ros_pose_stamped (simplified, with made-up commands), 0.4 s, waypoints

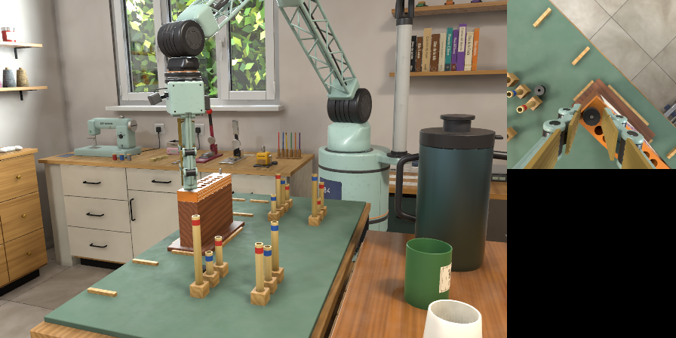R 884 270 207, 0 0 -100, -30 -95 0, 38. Base. Camera 1356 1271 453, -54 -81 -20, -83 56 -3
pose: {position: {x: 0.8840, y: 0.2699, z: 0.2065}, orientation: {x: -0.988, y: 0.154, z: -0.002, w: 0.001}}
gripper: {position: 0.0377}
base: {forward: 0.0000, left: 0.0000, turn_left: 0.000}

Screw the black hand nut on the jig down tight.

pose: {position: {x: 0.8837, y: 0.2697, z: 0.2067}, orientation: {x: -0.984, y: -0.180, z: -0.001, w: -0.002}}
base: {forward: -0.0001, left: 0.0002, turn_left: 0.000}
